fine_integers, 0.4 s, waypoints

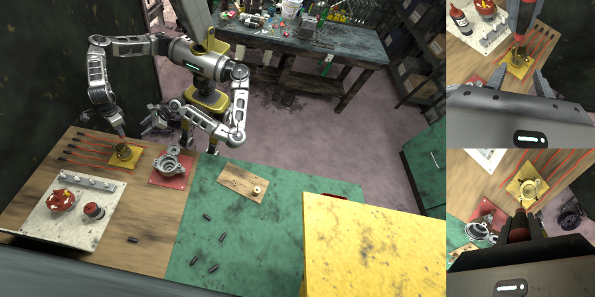R 523 -122 243, 0 0 -100, -27 -96 0, 29. L 443 -60 217, 53 -58 -61, -74 -67 0, 56. Base. Camera 835 490 996, -52 -19 -83, -47 88 9
52318,-12193,24299,-31114,4264,8,2921,44315,-5954,21660,23241,-10280,11414,5553,0,0,0

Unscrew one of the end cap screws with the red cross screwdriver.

52495,-12226,24256,-26301,17149,-15,1923,44274,-5935,21655,23246,-10261,11462,5553,0,0,-3
